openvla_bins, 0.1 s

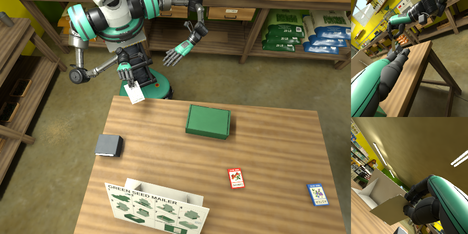R -241 -175 952, 19 97 13, 20 9 -98, 0, tips 15 42 123, 24 52 124, 6 52 124, -10 43 56, -22 42 51. L 11 -345 1069, -20 54 82, 80 -40 46, 28, tips 55 -104 75, 27 -143 97, 4 -151 106, -18 -145 97, -40 -123 85. Base. Camera 1778, -4 -41 -91

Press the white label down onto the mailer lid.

128 128 128 128 128 128 1 128 128 128 128 128 128 128 128 128 128 128 128 128 128 128 128 128 128 128 128 128 74 128 128 128 128 128 128 128 128 128 128 128 128 128 128 128 137 151 123
